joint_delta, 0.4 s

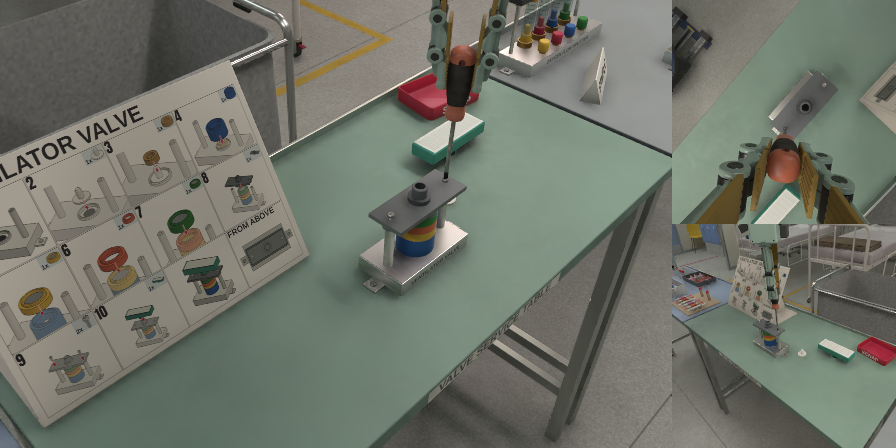R joints -25 40 77 0 63 -98, 838 374 287, 0 0 -100, 84 54 0, 31. Torso joints 156. Camera 379 1066 736, 53 -54 -66, -71 -70 0

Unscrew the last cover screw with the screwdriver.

R500502498500500105469
